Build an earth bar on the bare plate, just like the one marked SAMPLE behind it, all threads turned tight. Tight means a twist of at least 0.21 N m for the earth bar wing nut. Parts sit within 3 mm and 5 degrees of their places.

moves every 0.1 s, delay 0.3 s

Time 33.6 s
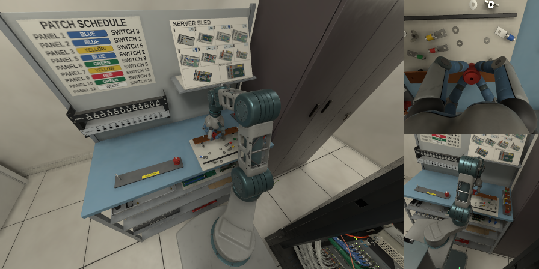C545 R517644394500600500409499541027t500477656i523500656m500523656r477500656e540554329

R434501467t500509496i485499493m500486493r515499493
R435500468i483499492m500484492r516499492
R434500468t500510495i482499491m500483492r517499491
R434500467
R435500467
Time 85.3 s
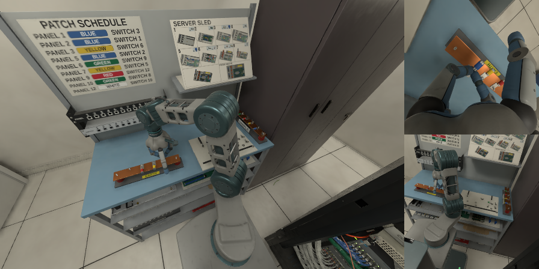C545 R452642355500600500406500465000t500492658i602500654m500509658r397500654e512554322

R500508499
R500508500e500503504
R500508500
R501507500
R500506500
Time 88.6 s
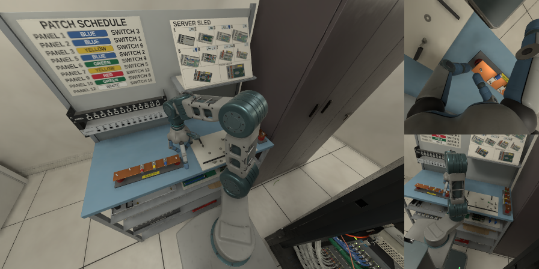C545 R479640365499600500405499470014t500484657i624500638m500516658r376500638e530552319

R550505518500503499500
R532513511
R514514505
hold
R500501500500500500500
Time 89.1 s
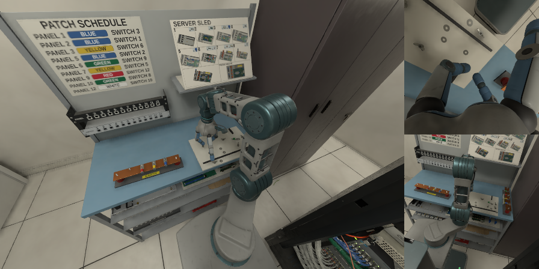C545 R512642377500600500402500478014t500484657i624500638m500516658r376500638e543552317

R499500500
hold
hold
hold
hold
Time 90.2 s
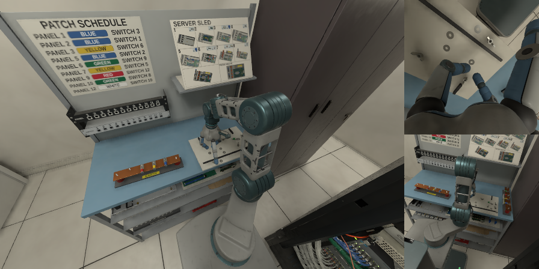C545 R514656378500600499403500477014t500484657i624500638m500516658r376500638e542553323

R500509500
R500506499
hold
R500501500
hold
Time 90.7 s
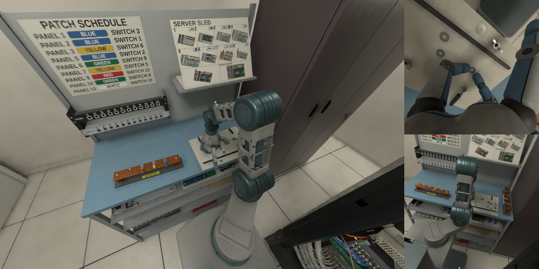C545 R514663378500600500403500477013t500484657i624500638m500516657r376500638e540554327

hold
hold
Rt500505500m500495500
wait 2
Rt500505500m500494500
Rt500505500m500495500
Rt500505500m500495500
Rt500501500m500498499
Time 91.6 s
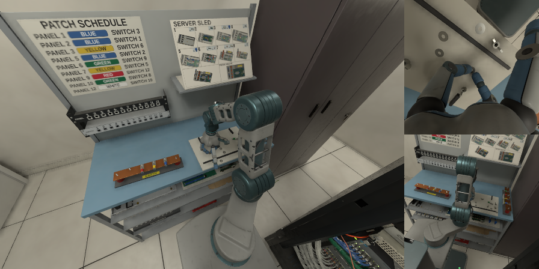C545 R514663378500600500403500477006t500488657i624500638m500513658r376500638e540554327

Rt500504498i497500503m500493497r501500501
Rt500505497i494500505m500491496r505500504
Ri493500506r507500506
R501501500i493500505r507500506
Ri493500505r507500505
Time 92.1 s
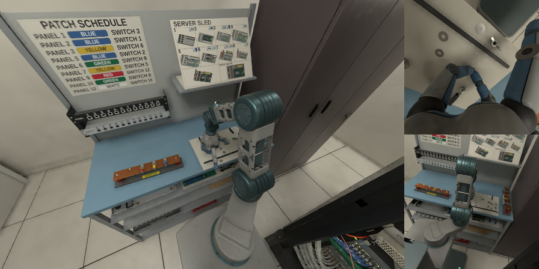C545 R514663378500600500403500477000t500492658i624500638m500509658r376500638e540554327

Ri493500505r507500505
Ri494500504r506500504
Ri494500504r507500505
Ri494500504r507500504
hold
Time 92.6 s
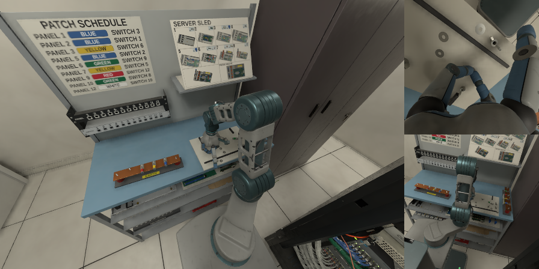C545 R514663378500600500403500477000t500492658i614500646m500508658r386500646e540554327

Ri496500503
R500498500r502500501
R500493500
R498475499
R494458498
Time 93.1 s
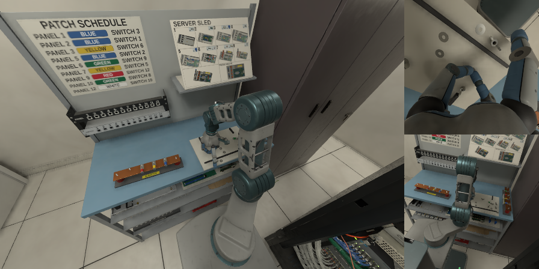C545 R515663378500600500403500477000t500492658i606500651m500508658r394500651e540554327

R478452492500501500500
R460456485500502500500
R443471479500503500500e487499494
R434486475499504500500
R431496474499505500500
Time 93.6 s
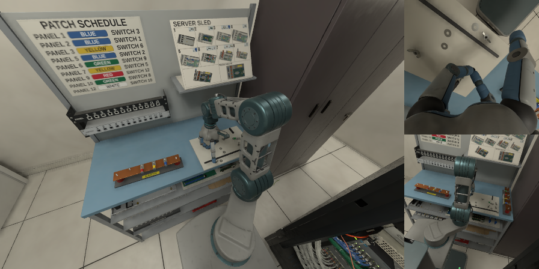C545 R510649377500600500402500478000t500492658i605500652m500508658r396500652e542552319

R430499474499506500500
R431500474500507500500
R432500475500508500500
R432500475500508501500
R432500474500507501500
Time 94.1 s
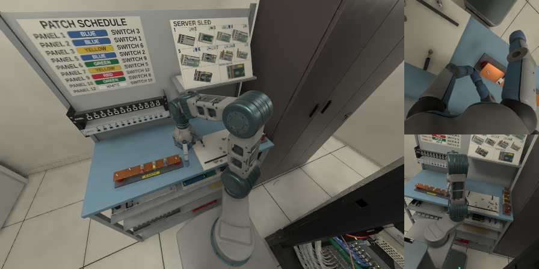C545 R477640364500600500401500486000t500492658i605500653m500508658r396500652e529552319

R432500474500507501500
R432500475500507501500
R432500475500506501500
R432500475500504501500
R432500475500503501500
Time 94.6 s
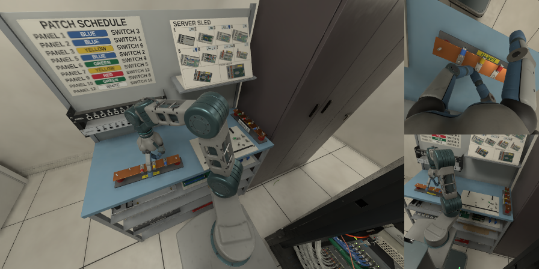C545 R437640349501600500400501502000t500492658i605500653m500508658r396500652e498556321

R435501476
R451505481500501501500e459521494
R470508488
R488506496
R497502500
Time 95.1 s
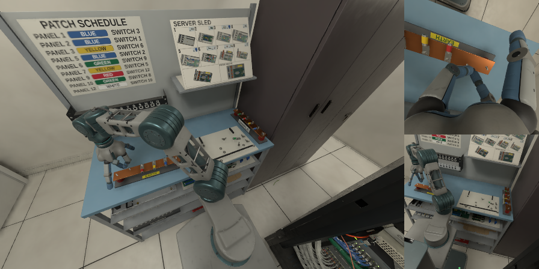C545 R405640337501600500400501508000t500492657i605500653m500508658r396500652e473563318

hold
hold
hold
hold
R500500500
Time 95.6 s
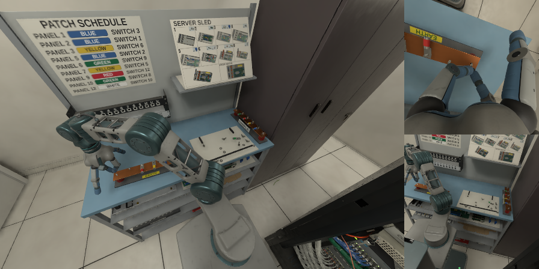C545 R396643334500600500400500509000t500492657i605500653m500508658r396500652e466568317

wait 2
R500507499
R500514499
R500514500
R500509500
R500506500
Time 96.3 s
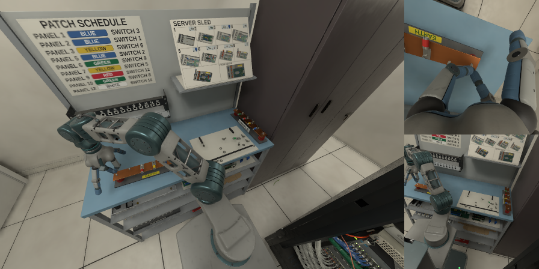C545 R396645333500600500400500509000t500492657i605500653m500508658r396500652e466568317

R501504500
R501503501
R500503500
hold
hold
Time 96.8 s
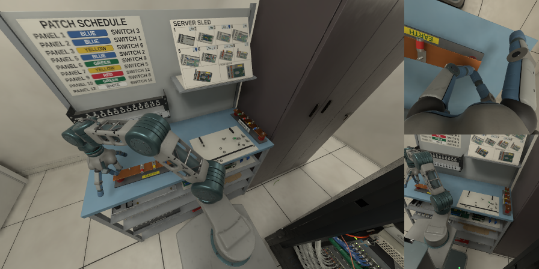C545 R396649333500600500400500509000t500492657i605500653m500508658r396500652e465569317

hold
Rt500504498i502500498m500494496r498500499
Rt500499499i509500494m500499498r491500494
Rt500493500i514500490m500506499r486500491
Rt500491500i514500490m500508500r486500490
Ri512500491r489500491
Ri508500493r492500493
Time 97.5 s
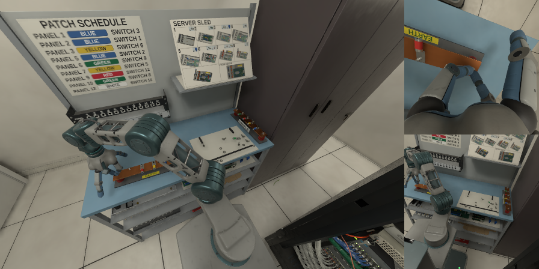C545 R396649333500600500400500509000t500492657i607500651m500509658r394500651e465569318

hold
hold
hold
hold
R500498500
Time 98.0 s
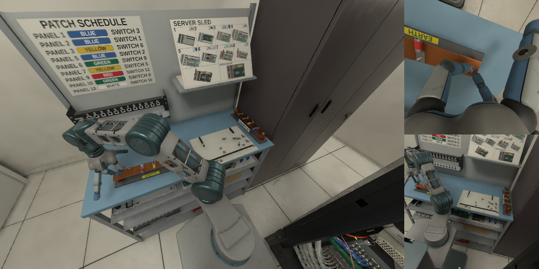C545 R396649333500600500400500509014t500483657i624500638m500516658r377500638e465569318

R500494500
R500488500
R500483500
R508482503
R521485508
R539490515
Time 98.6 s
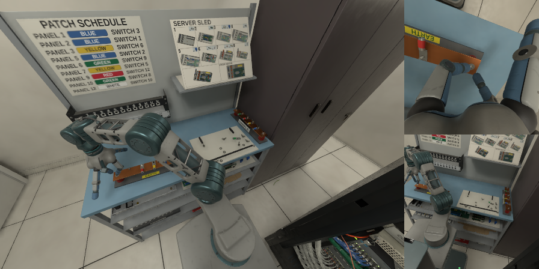C545 R396646333500600500400500509014t500483657i624500638m500516658r376500638e466568317

R554495522
R563498525
R566500525
R565500525500501499500
R565500525
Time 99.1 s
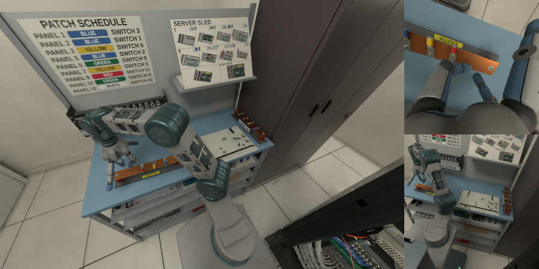C545 R415640341499600500400499509014t500483657i624500638m500516658r376500638e480561319

R565500525
R565499525
R565499526500501499500
R565500526
R565500525500501499500
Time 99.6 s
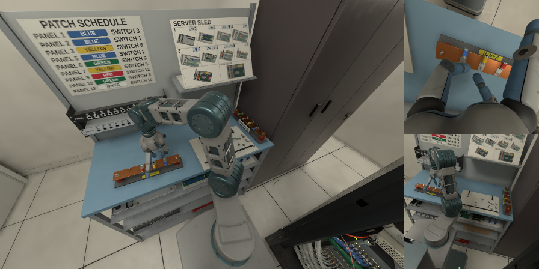C545 R450640354499600500400499509014t500483657i624500638m500516658r376500638e508554321

R565500525
R565500526500501499500e534499497
R565500526
R565499525500501500500
R564500525
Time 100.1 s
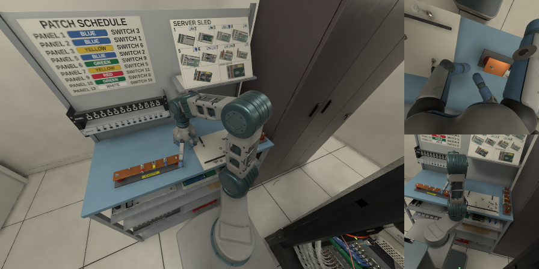C545 R485640368500600500401500511014t500483657i624500638m500516658r376500638e530552319

R564500525
R564500525500501499500
R553505521
R534513514
R516514507
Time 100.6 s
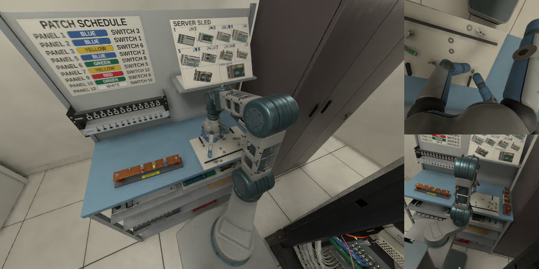C545 R519640381499600500401499512014t500483657i624500638m500516658r376500638e544552318

R505508502
hold
hold
hold
hold
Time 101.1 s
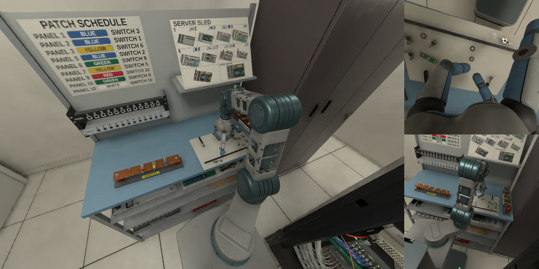C545 R532645387500600500401500512014t500483657i624500638m500516658r376500638e548553322

hold
hold
R500517500500499500500
R501533500
R501536500
R500530500
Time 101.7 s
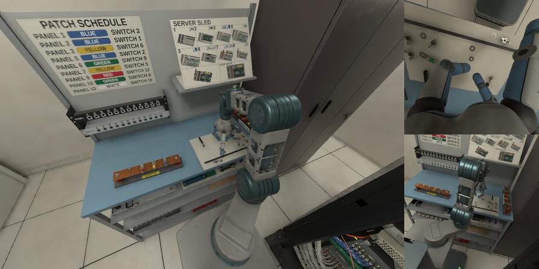C545 R532645387500600500401500512014t500483657i624500638m500516658r376500638e548553322

R500522499
R500515500
R500509500
R500506500
hold
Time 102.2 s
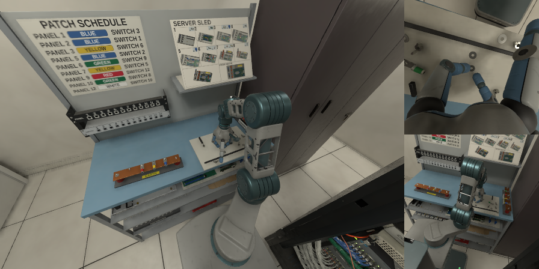C545 R532661387500600500401500511014t500483657i624500638m500516658r376500638e547555329

hold
hold
R500501500t500505500m500495500
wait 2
Rt500505500m500494500
Rt500505500m500495500
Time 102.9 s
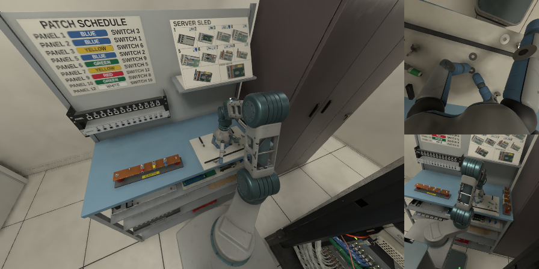C545 R532663387500600500401500511011t500485657i624500638m500515658r376500638e546556330

Rt500505500m500495500
Rt500501500m500497499
Rt500504498i498500502m500492496r504500503
Rt500505497i495500505m500491496r507500506
Ri493500506
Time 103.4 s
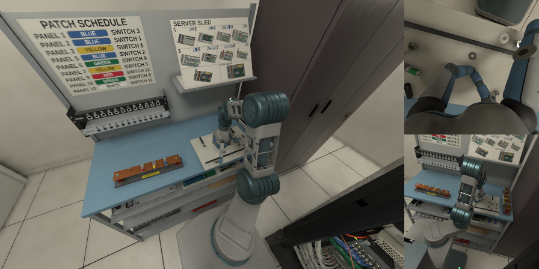C545 R532663387500600500401500511000t500492658i624500638m500510658r376500638e546556330

Ri493500506m500492496r506500505
Ri494500505r507500505
Ri494500504r507500505
R500500500i497500502r507500505
R500497500i498500502r506500504
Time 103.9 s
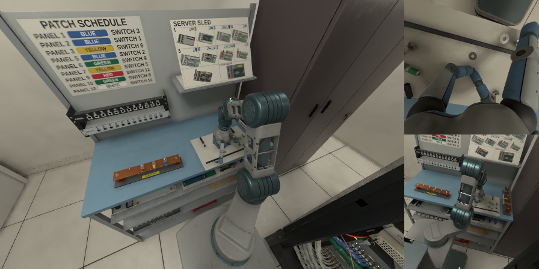C545 R532663387500600500401500511000t500492658i617500644m500508658r383500644e546556330

R500487500i495500503r506500504
R499470499r505500503
R491457496i498500502
R475453491i497500502
R458460485i497500502
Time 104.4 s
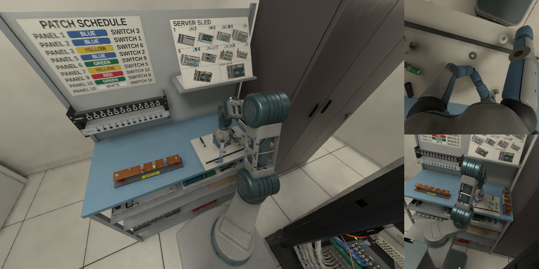C545 R532661387500600500401500511000t500492657i613500648m500508658r392500650e547555329

R445475481i499500500r501500501
R438489478499499500500e484499496
R436497477i499500500e482500501
R436499476500499500500i497500502e478500504
R436500476e473500505
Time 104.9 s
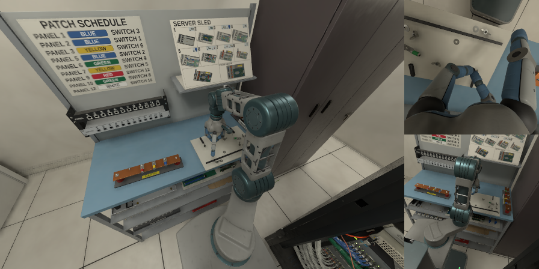C545 R513641380500600500401500511000t500492657i607500651m500508658r395500652e542552318

R436501476
R436500477499499501500
R436500477
R436500477500499501500
R436500477500499501500
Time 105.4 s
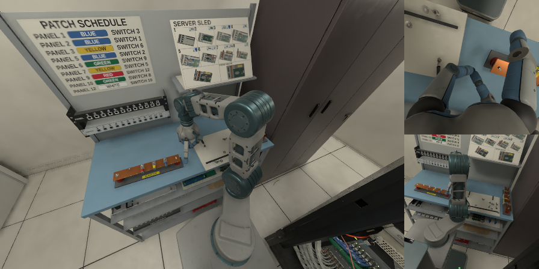C545 R482640368501600501401501510000t500492657i605500652m500508658r395500652e531552320

R437500477
R437500477500499501500
R437500477
R445502480
R462505486
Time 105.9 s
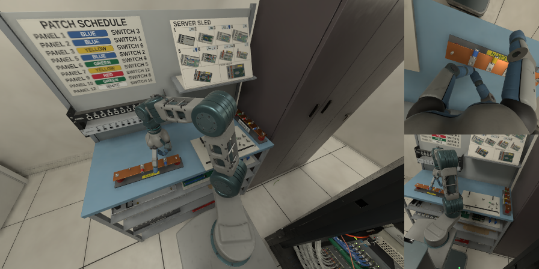C545 R448640356500600500400500509000t500492657i605500652m500508658r395500652e509554323

R480506493
R492503498
hold
hold
hold
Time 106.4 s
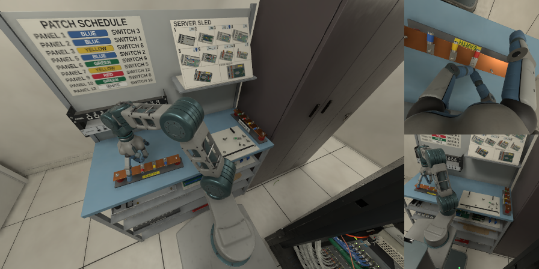C545 R424642347500600500400500508000t500492657i605500652m500508658r395500652e489559322

R501500500
hold
hold
R500508499
R500515499
R500514500
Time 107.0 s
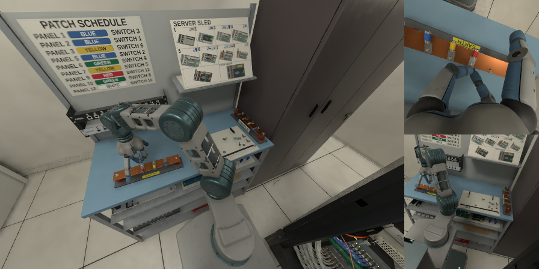C545 R423642347500600500400500508000t500492657i605500652m500508658r395500652e489559322

R500508500
R500505500
R501504500
R501503500
R500502500
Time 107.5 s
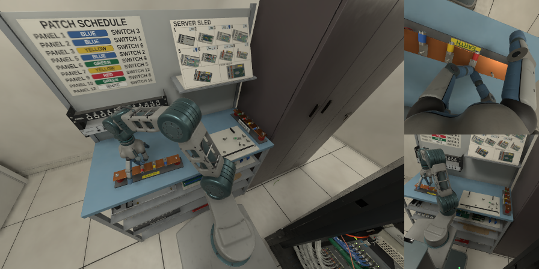C545 R423647347500600500400500508000t500492657i605500652m500508658r395500652e488560323

hold
R500501500
hold
hold
hold
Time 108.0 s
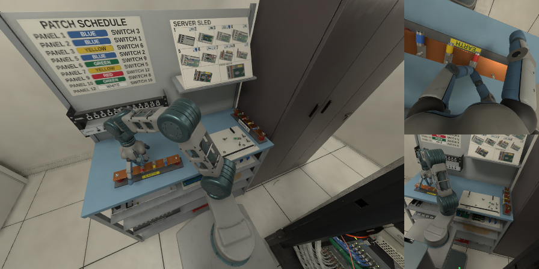C545 R423649347500600500400500508000t500492657i605500652m500508658r395500652e488560323

Rt500502498i505500497m500496497r495500497
R500500500t500496500i512500492m500503499r487500491
Rt500492500i518500487m500508500r482500487
Rt500492501i515500488m500509501r486500490
Rm500507501r491500492
Rt500498500m500503500
Ri502500498
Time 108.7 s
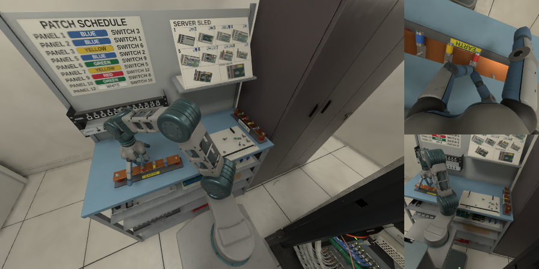C545 R424649347500600500400500508002t500489657i614500646m500510657r385500646e488560323

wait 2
R500499500
R500496500
R500492500
R500486500
R503482501
